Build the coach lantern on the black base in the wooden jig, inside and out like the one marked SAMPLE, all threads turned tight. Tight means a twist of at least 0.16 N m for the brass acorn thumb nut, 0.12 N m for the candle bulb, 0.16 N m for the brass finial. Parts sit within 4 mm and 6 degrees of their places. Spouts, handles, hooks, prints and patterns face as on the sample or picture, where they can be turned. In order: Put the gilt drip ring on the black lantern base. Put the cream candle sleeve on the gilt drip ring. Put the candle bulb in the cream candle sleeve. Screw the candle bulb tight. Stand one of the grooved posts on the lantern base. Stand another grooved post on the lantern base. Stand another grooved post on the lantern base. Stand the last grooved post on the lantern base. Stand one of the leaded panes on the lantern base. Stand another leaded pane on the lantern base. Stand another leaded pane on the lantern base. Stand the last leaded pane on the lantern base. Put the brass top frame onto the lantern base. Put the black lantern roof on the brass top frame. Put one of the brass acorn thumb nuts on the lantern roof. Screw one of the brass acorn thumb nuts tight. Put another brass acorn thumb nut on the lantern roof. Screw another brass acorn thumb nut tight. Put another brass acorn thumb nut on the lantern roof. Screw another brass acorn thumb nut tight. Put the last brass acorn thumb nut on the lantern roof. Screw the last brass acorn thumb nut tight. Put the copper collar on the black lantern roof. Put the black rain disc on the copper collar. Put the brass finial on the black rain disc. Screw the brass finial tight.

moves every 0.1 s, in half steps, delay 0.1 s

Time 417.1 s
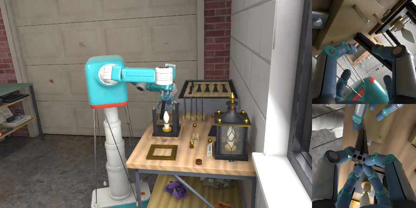C517 R509621654482598508570519431020t500471627i511500620m500504618r492500619e506565579 L507643676466547419592500462058t500527623i526500623m500456623r436500621e463615758

R495500508502480498500t500498497i511500502m500515503r488500502 L493498485
R495500512504476498500t500500496i515500503m500517504r487500503 L493498483
R493498512504476498500t500501497i517500503m500516504r488500503 L491496483
R491498511504476498500t500504499i515500503m500510503r492500503 L491496483
R491498511504476498500i510500502r495500502 L493498483
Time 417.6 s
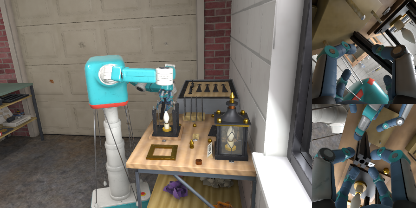C517 R508622656482598508581519445037t500471622i526500622m500521622r479500622e506565580 L505643672466547418593500462058t500527623i526500623m500456623r436500621e463616757

R493498512504476496500i501500501m500503501r497500501 L493498483
R495498510504478498500i496500500 L493498483
R496498506504486498500i494500499
Rr499500500
R498498500500500500500i498500500
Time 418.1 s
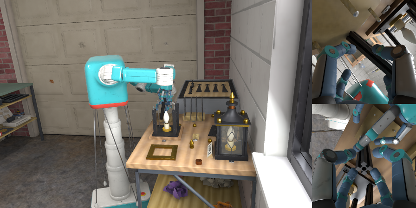C517 R507622658482598508590519461037t500474623i527500623m500525623r475500623e507566583 L504643668467547418593500462058t500527623i526500623m500456623r436500621e463616755

hold
Rt500503500i497500500m500496500r504500500
Rt500504500i495500500r505500500 L502496498
Rt500504500i495500500m500495500r505500500 L508496497
Rt500504500i495500500m500495500r505500500 L510496497
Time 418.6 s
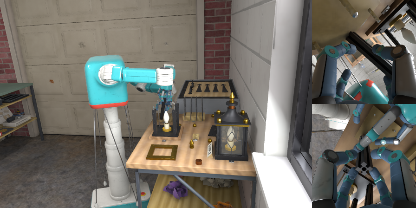C517 R507622658482598508590520460032t500477623i523500623m500522623r478500623e507566583 L504643668467547418593500462058t500527623i526500623m500456623r436500621e463616755

Rt500504500i495500500m500495500r505500500 L510496497
Rt500504500i495500500m500495500r505500500 L512496497
Rt500504500i495500500m500495500r505500500 L516496497
Rt500504500i495500500m500499500r505500500
Rt500504500i495500500m500500499r505500500
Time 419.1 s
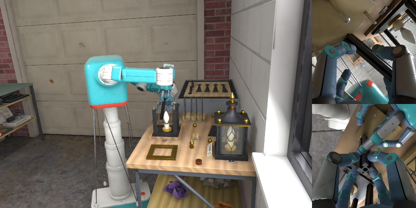C517 R507622658482598508590519460021t500483623i517500623m500518624r484500623e507566583 L506643668465547419592499460058t500527623i526500623m500456623r436500621e465615753

Rt500504500i499500499m500500499r501500499
Rt500504500i500500499
Rt500504500
Rt500504500r501500500
R502500498t500509495i484500492m500484492r516500492
R504500496t500519487i470500480m500470481r530500480
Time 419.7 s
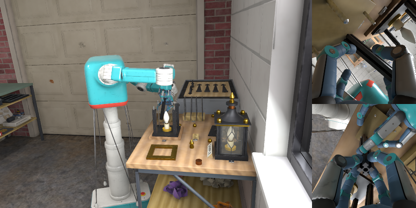C517 R507622658482598508590519460017t500488624i516500623m500519623r484500623e507566583 L506643668466547419592498460058t500527623i526500623m500456623r436500621e465615753

Rt500526478i462500468m500462468r538500467
Rt500525479i464500469m500464470r536500468
Rt500525480i464500470m500465471r536500469
Rt500524481i465500470m500465472
R504496498500496500500 L514498499
R506496500502488498500 L520498499
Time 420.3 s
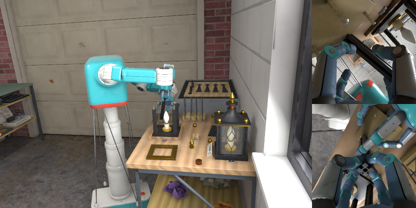C517 R507622658482598508590520461012t500490622i514500622m500515622r487500622e507567583 L506643668466547419592498460058t500527623i526500623m500456623r436500621e465615753

R508498501504482498500 L524496502
R510498503504480498500 L528496502r501500500
R510496505504480498500 L532496502
R510496507504480498500i466500471m500467474 L536496505
R511498509504478498500 L536496505
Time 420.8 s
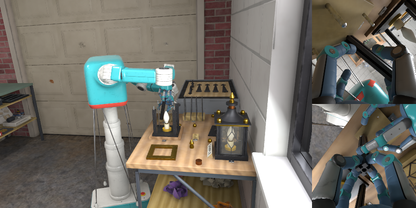C517 R507622659482598508595519476012t500489622i513500622m500515622r487500622e507567583 L507643668464548420590496457058t500527623i526500623m500456623r433500621e466614752

R513498509506478498500 L534496501
R515498511506478498500i467500473m500465472 L530496498r502500501
R517498511506476498500 L530498496
R519498513506476498500 L528498496
R519496513508476499500i469500474r540500467 L529496494
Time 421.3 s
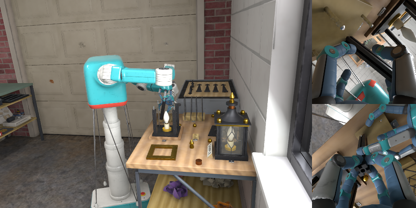C517 R508622659481598506598519493013t500489622i511500621m500516622r483500624e508568585 L507643668464548420590494457058t500527623i526500623m500456623r430500620e467613751

R519496511506488498500i468500471m500465470r540500466 L527496494
R518498507502508498500 L527498492r502500500
R514498503498524500500 L527498492
R512496499498530500500 L525498490
R512496495498532502500 L525498488
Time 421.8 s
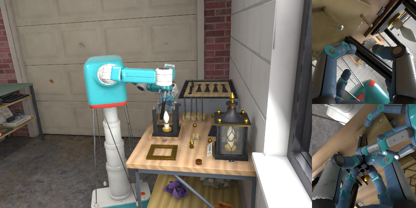C517 R508622659481598506597520486013t500489622i511500621m500515622r483500623e508568585 L507643667465547419590494457058t500527623i526500623m500456623r431500620e467613751

R511498491496534502500m500465471r539500468 Le505498486
R509498487496534502500i467500471r537500470e497486486 Lr502500501
R507496486494536502500i465500469r535500471e497488486
R505496484494536504500i466500470m501468474r533500472e497492488 L527496494r502500501
R503498480494536504500
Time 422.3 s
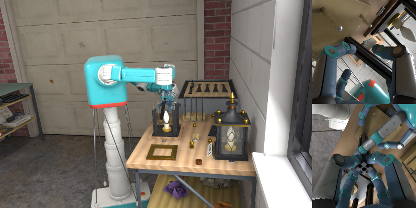C517 R508622658482598508588520457012t500488622i513500622m500513621r487500622e507566582 L507643667465547419590494457058t500527623i526500623m500456623r429500619e466614750

R502498476492538503500 L526496496
R502498474490540503500i463500468m501466472r532500474 L526496498
Ri463500469m500465471r534500470 L526496498r502500501
R505500480498498502500 L526496498
R507500486502478500500 L526496498r503500501
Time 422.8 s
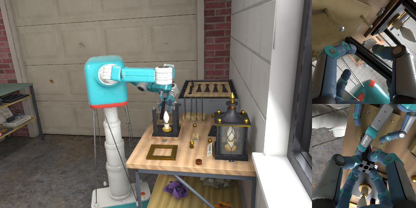C517 R507622657482598509576519438013t500489622i517500623m500515622r489500621e507565581 L508643668465547419590494457058t500527623i526500623m500456623r427500619e467614751

R509500491502470498500 L528496500
R510500495502468498500 L528496502
R512500497504468498500 L528496502r502500501
R514500501506466498500i464500470
R512498503506466498500i465500471m500468474 L526498500
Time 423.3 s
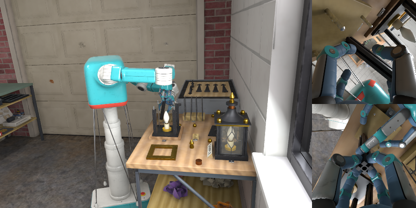C517 R508622658482598508591520463011t500488622i513500622m500513621r488500622e507566582 L508643668465548420590494457058t500527623i526500623m500456623r425500619e467614751

R514498507506466496500i467500472m500469475 L524498498
R515498511506464496500 L524498496r504500501
R517498513508462497500i468500473m499467474r537500468 L525498494r502500500
R517500515510460497500t500527480i469500475m499467474 L525498494
Ri470499476m498467474r540499466 L523498492r502500501
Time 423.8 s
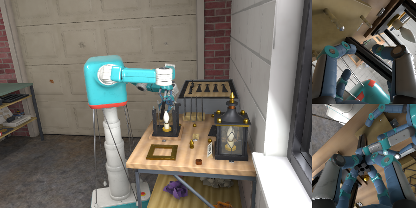C517 R508622659481598507598520493013t500488622i511500621m500514621r483500623e508567584 L508643668465548419590494457058t500527623i526500623m500456623r425500618e467614751

R514498507502504498500i468500472m500466472r541500467 L523498492
R512498503498524500500 L523498492
R510500499498530500500 L523498490r502500501
R508500497498530500500 L521498488
R507500492496532502500 L521498488
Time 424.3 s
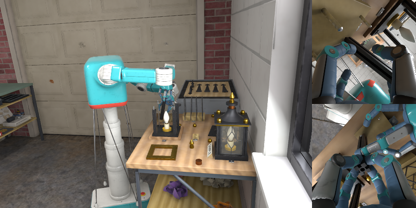C517 R508622659481598507596520480013t500488622i511500621m500514622r484500623e507567584 L508643667465547419590494458058t500527623i526500623m500456623r425500618e467614750

R507500488494534504500t500526481i467500470m500465471r537500469
R507500486494536504500
R503500484494536502500t500526480m501468474r534500472 L523496492r501500500
R501500480494536502500 L523496494
R502500478492538503500m501467473 L522496496
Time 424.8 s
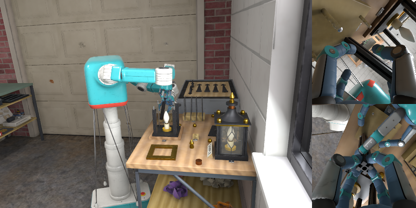C517 R507622658482598508585520452012t500488622i514500622m500514622r488500622e507567582 L508643667465547419590494458058t500527623i526500623m500456623r424500618e466614750

R502500474492540505500i463500468m501465471r532500473 L524496496r501500501
Rt500525481i463500469r534500469 L524496496
R503502480498498502500
R505502486500478500500 Lr502500501
R507500490502470498500
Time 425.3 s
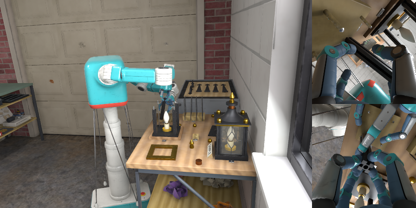C517 R507622657482598509579520442013t500488622i517500623m500515622r489500621e506566581 L508643668465547419590494457058t500527623i526500623m500456623r423500618e467614751

R509500493504468498500e502496506
R510500497504468498500e502494504
R510500499504476498500i464500470 Lr501500500
R508500497502488500500i466500471m500468473r534500470
hold
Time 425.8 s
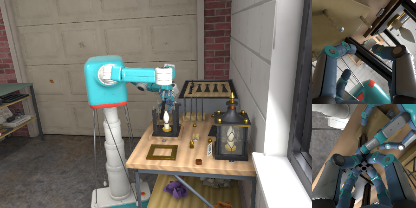C517 R508622658482598508592520465011t500488622i513500622m500513621r488500622e507566582 L508643668465547419590494457058t500527623i526500623m500456623r422500618e467614751

hold
R512500503500492500500i467500472m499468474 L526498498
R515500509502484498500 L530500500
R517500515506482498500i467499473m499469474r535499469 L534500503
R519500517506484498500i467499474m499468474r536499469 L536500505
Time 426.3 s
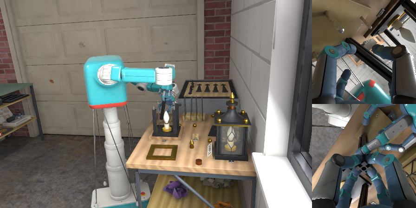C517 R508622658481598507593520471012t500488622i513500622m500513621r487500622e507566584 L508643668465548419590494457058t500527623i526500623m500456623r421500617e467613750

R516500505502502500500i466500470m500467472r536500469 L532498496
R509500491498522502500 L527498486
R504500478496532502500 L522498480r502500501
R500500472496528502500m500468473r535500470 L520498475
R505502482498506500500 L523496484
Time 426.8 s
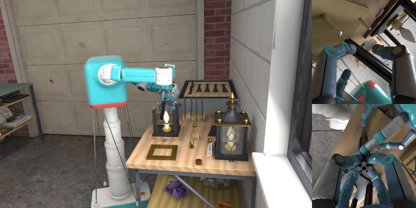C517 R508622658481598509589521459011t500488622i513500622m500513621r488500622e507566582 L508643667465547419590493457058t500527623i526500623m500456623r419500616e467613749

R510502497502482500500 L528496496
R515502509504468498500 L532496506
R519500517504470498500 L533498511r502500501
R516500507502494498500 L530498500
R509500493500520500500 L525498490
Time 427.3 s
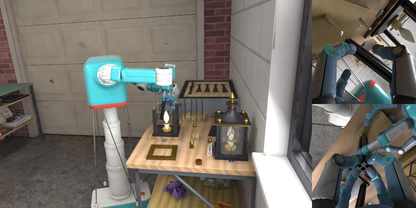C517 R508622658480598507594521474012t500488622i512500621m500513621r486500623e508567584 L509643668465548419590493457058t500527623i526500623m500456623r418500616e467613750

R501500480496532502500 L521498482
R500500472494530502500 L520498477
R503502482498506502500 L523496486
R510502497502480500500 L526494496r502500501
R515502509504468498500 L532494506
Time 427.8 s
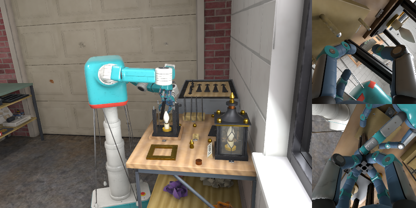C517 R508622658481598509589521461012t500488622i513500622m500513621r488500622e507566581 L508643667465547419590492457058t500527623i526500623m500456623r418500615e467614749

R519500517504470496500 L533496511
R514500507502494498500i466500471r535500469 L530498500
R507500492500520500500 L525498490
R501502480496532502500 L521496482
R500502472496530504500i466500470r535500471 L520496477r502500501
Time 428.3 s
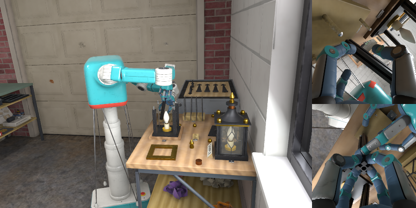C517 R508622658481598508591521464011t500488622i513500622m500512621r488500622e507567583 L509643667465548419590493457058t500527623i526500623m500456623r417500615e467613750

R503502482498506502500 L523496486
R510502497500482500500 L526494496
R515502509504470498500 L530494506
R519502517506470496500i466500471r535500470 L531496510r501500500
R514500507502494498500 L528496500
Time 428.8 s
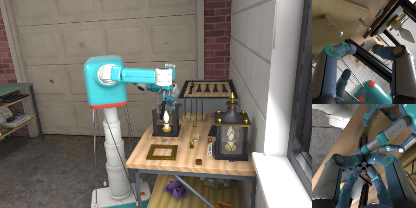C517 R508622658480598508593521471012t500488622i512500621m500513621r487500622e507567583 L509643668465547419590493457058t500527623i526500623m500456623r418500615e467613750

R507500492498520500500 L525498490
R501502480496532502500 L521496482
R498502472496530502500 L520496477
R503502482498506502500i465500470r534500471 L523496486
R510502497500480500500r535500469 L526496496
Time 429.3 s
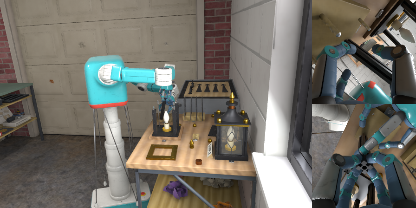C517 R508622658482598510588521456012t500488622i514500622m500513621r488500622e506567580 L508643667465547419590493457058t500527623i526500623m500456623r418500615e467613749

R515502511504468498500 L530496506
R517502517504470496500 L533496511
R514502507502494498500i466500471 L530496502
R507502492498520502500i468500472r537500468e497492488 L525498490
R501502480496532502500i467500471e494490477 L519498481
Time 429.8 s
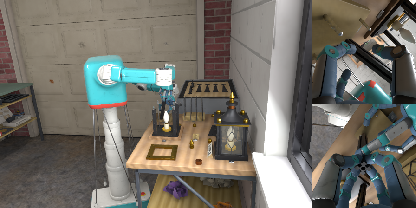C517 R508622658481598508593521470012t500488622i512500622m500513621r486500622e507568584 L509643668465548419590493457058t500527623i526500623m500456623r417500615e468613750

R498502472496530502500r535500470e492492473 L518496477
R503502482498506502500 L523496486
R508502497500480500500 L526496496
R513502511504468498500 L530496506
R517502517506472498500 L531496510
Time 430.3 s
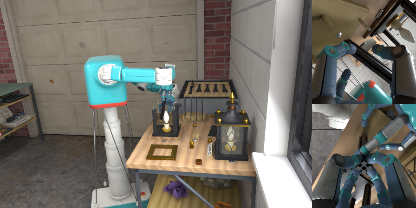C517 R508622658481598508592521466011t500488622i513500622m500513621r488500622e507566582 L509643667465547419590493457058t500527623i526500623m500456623r418500615e467613750

R514502507502494498500 L528496502
R507502492498518500500i468500472r537500468 L525498490
R499502480496532502500i467500471 L521498482
R498502472494532502500r535500470 L518496477r501500500
R500502476496514502500 L519496481r501500500
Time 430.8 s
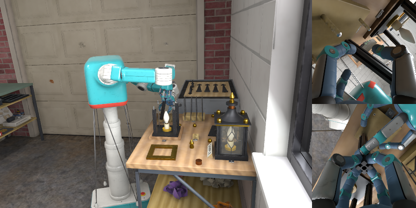C517 R508622658481598509589521459012t500488622i513500622m500513621r488500622e507566581 L509643667465547419590493457058t500527623i526500623m500456623r417500615e467613750

R503502484498494502500 L523496488
R507502492500486500500 L525496494
R508502497500486500500 L526496498
R508502497500492500500
hold
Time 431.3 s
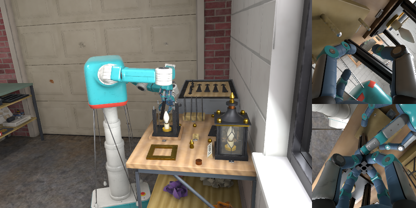C517 R508622658481598508591521465012t500488622i513500622m500513621r488500622e507567582 L509643667465547419590493457058t500527623i526500623m500456623r418500615e467613750

hold
L498490502e489512513
L473486508
L473492512
L487504517
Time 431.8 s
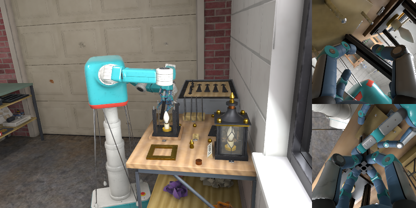C517 R508622658480598508591522465011t500488622i513500621m500513621r488500622e507567583 L505642668467547418592497461058t500527623i526500623m500456623r419500615e464616753

R508502495500500498500 L506506523
L516506523
L525502514
L528498502
R507502492498512500500 L527498490
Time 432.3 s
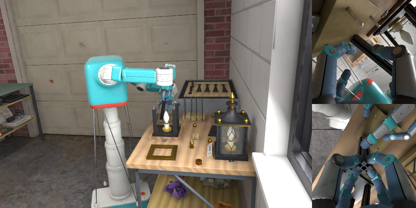C517 R508622658480598508591522465011t500488622i513500621m500513621r488500622e507567582 L508643673467547418593500462058t500527623i526500623m500456623r419500615e464615756

R505502488496522502500 L521498484
R503502486494528502500t500527480i466500472m499468474r535500469 L509498483
R501502484492530501500 L499498482
R499502482492532503500 L495498484
R497502482492532503500i463500469m499469474r533500470 L493498483
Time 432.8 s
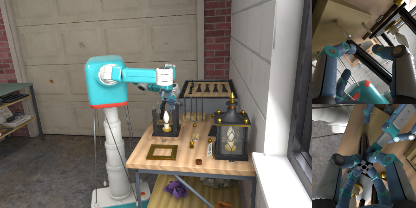C517 R508622657480598509583521448012t500487623i515500623m500513621r489500621e507566581 L512643670466547418593500462058t500527623i526500623m500456623r419500615e467613751

R497502484494524502500 L493498483r499500500
R499502484496512502500t500528479m499469475r532499472
hold
R499502486
hold
R497502484496512500500i461499468r532499473 L493498483
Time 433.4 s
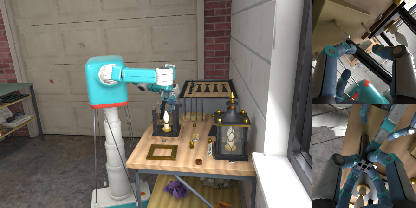C517 R508622657480597510577522440013t500487623i517500623m500513621r490500621e506566580 L512643670466545417593500462058t500527623i526500623m500456623r420500615e467613751

R495502482494516502500 L491498481
R495502482494520502500 L492498479
R496502480494520502500i460499467r532499473 L490498477
R494502477494520502500i460499467m501467474r532499473 L490498475
R494502477492518501500 L488500473
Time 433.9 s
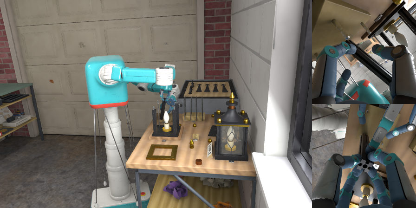C517 R507622657481598510571521433013t500487622i518500623m500514621r490500621e506566579 L511643669466545417593500462058t500527623i526500623m500456623r419500615e467614750

R494502477494514502500i459499466m501467473r531499474
Ri459499466m501467473r531499474
Ri459499465m502466472r531499474
Rt500527480i459500467r532500471
hold
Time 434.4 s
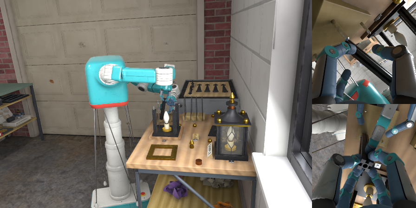C517 R507622657481598511568521430013t500487622i518500624m500514621r490500621e506566579 L511644669466543416593500463058t500527623i526500623m500456623r419500615e467614750

L488498473
L488498471
R494502475494510502500
L486498469
L486498467
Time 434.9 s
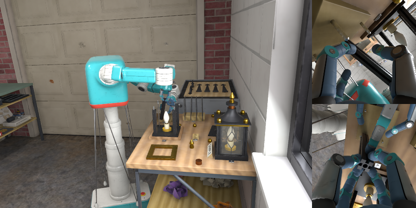C517 R507622656481598510568520429014t500487622i518500624m500514621r490500621e506566579 L511644669466543416593500462058t500527623i526500623m500456623r419500615e467614750

R494502475496510502500 L485498465
R494504473 L485498463
L483498463
R494502473 L483498461
R494502471494510504500 L483498461r499500500
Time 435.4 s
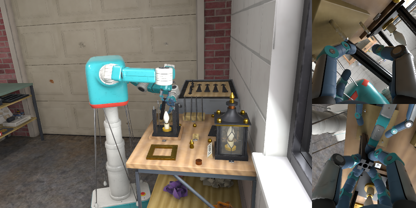C517 R507622656482598511567520429014t500487622i519500624m500514621r490500621e506566578 L511644669466541415593500463058t500527623i526500623m500456623r420500615e466614750

L483498461r499500500
hold
Lr499500500
hold
R494504473496506502500 L485498463r499500500
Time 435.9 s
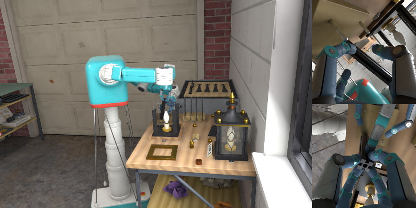C517 R507622656481598511566521428014t500487623i519500624m500514621r490500621e506566578 L511643668466541415593500463058t500527623i526500623m500456623r420500615e466615749

R492504477498496500500 L488498477
R491504483500486500500 L492498495
R491504487500482500500 L497500512r499500500
R491502491500480500500 L502498522
R489502491498488500500 L504498520
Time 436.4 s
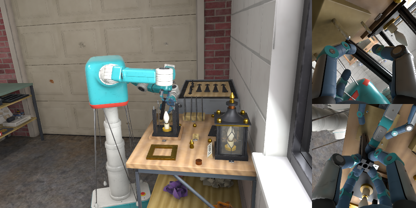C517 R507622657481598511574522436013t500487623i518500624m500514621r490500621e506566579 L511644670466544417593500462058t500527623i526500623m500456623r419500615e466614751

hold
L496496498
hold
R489502491498498502500
R490502493498488500500
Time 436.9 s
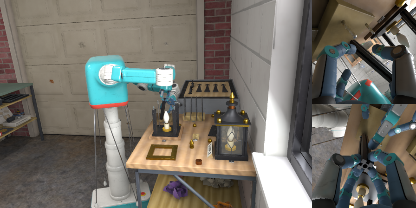C517 R507622657482598511578521440013t500487623i518500624m500513621r490500621e506566579 L512644673466547418593500462058t500527623i526500623m500456623r419500615e467613753

R492502497500478500500
R492502499502474498500
R492502503504474498500t500528479i462500468m500468474
R494502506504472498500
R495502508504470498500i464500470
